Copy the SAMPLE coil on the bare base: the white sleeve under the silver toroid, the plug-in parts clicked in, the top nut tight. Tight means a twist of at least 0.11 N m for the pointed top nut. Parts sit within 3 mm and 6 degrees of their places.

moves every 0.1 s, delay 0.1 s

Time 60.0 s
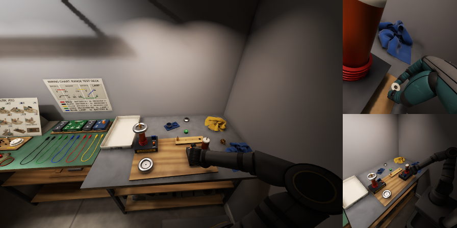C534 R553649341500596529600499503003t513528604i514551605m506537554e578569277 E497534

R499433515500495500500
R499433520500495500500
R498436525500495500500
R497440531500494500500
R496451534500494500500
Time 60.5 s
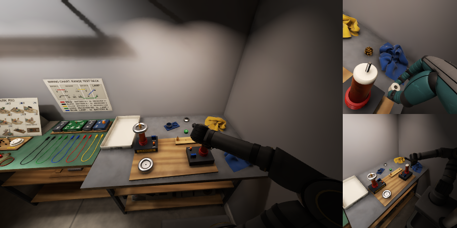C534 R553621347497596529600500510003t513528604i514551605m506538553e579567269 E497534

R496467534500495500500e488496519
R497486528501496500500
R498504520501497500500
R499511512501498500500
R500510506
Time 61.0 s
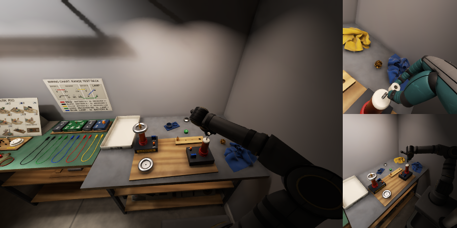C534 R551609360495596528599500517003t513528604i514551605m506538553e574566276 E497534

R500504502500499500500
hold
R500500500
hold
R500501501
R499503501500500499500
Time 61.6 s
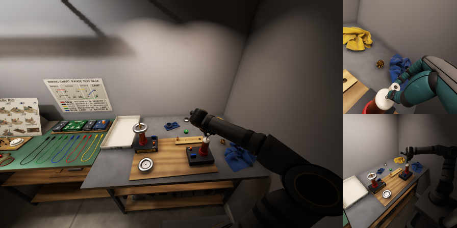C534 R551611361495596528598500518003t513528604i514551605m506538553e574566277 E497534

R499505500
R499506500
R500506500
R500506501
R500507501
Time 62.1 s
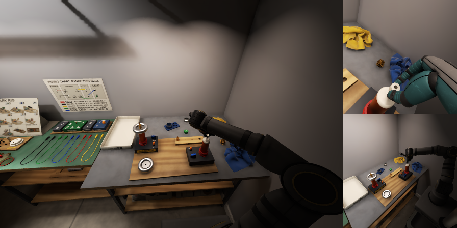C534 R551613361496596528598499518003t513528604i514551605m506538553e574566277 E497534

R500507501
R500506500
R500506500
R501506500
R501507500
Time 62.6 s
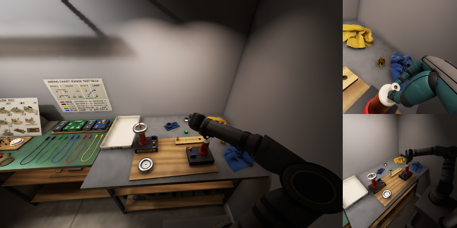C534 R551616361496596528598499518003t513528604i514551605m506538553e574566278 E497534

R500506500
R500506501
R500505501
hold
hold
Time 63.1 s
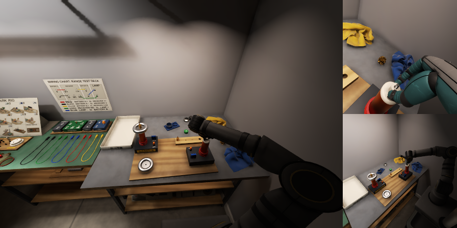C534 R551619361496596528598499518003t513528604i514551605m506538553e574566278 E497534

hold
hold
Rt500507498i500493498
Rt500502499i500498499
Rt500499500i500501500
Rt500498500
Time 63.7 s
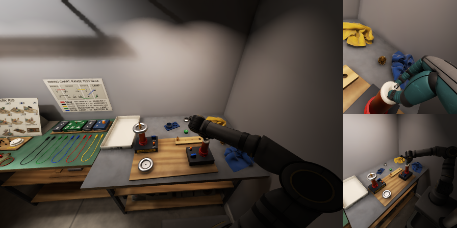C534 R551619361496596528598499518004t513528604i513551605m506538553e574566278 E497534

Rt500498500i501501500
Rt500497500i500502500
Rt500492500i500506500m500500502
Rt499489500i499508500m500499505
Rt499489500i499506500m500498506
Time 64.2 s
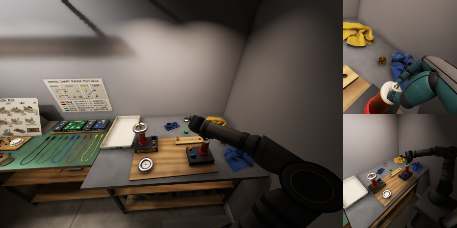C534 R551619361496596528598499518008t514525604i513555605m506538553e574566278 E497534

Rt499494500m500499506
R500499499t500501500i500499500m499500505
R501491495500499500500i500499500e504501495
R501484490499499501500m500500502e506501490
R497481485498497503500e507502488
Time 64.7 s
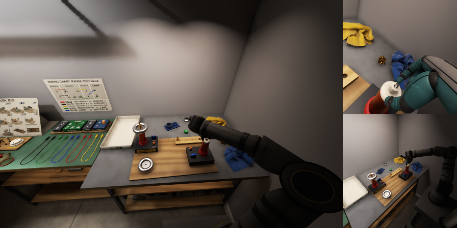C534 R551619361496596528598499518019t513517604i513560605m505536560e575566278 E497534

R489484482496495504500m500500501e506502490
R474493480494493506500e504502497
R462503479492492508500e501502505
R451514480491491509500e498502512
R447520482491490509500e494502517
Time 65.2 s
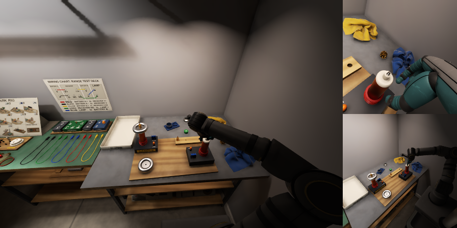C534 R545613354489597523597505524017t513519604i513560605m505536562e577567275 E497534

R445525484491490509500e491502521
R445528485492490509500e488502524
R445530487492491509500e486503526
R445532489492491509500e483504528
R446533490492492509500e481506530
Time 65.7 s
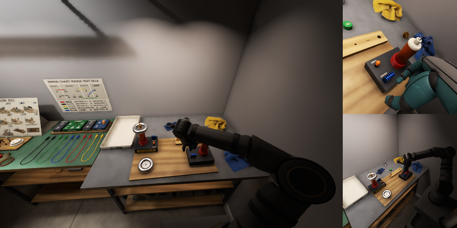C534 R519624345473596507590523537017t513519604i513560605m505536562e573568284 E497534

R446533492492492509500e479508532
R446534493493492509500e477511533
R446534495493491509500e475514534
R447535497493491509500e474518534
R450533500493492508500e474520533
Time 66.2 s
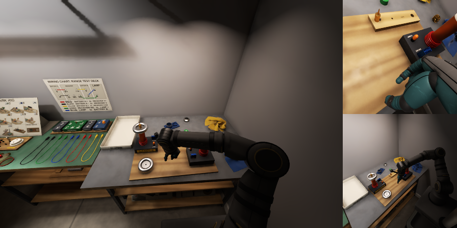C534 R498637342462592494582537544017t513519604i513560605m505536562e563571298 E497534

R458528502494493507500e477520528
R468521504496495505500e481517521
R482513504
hold
R499501501500500501500
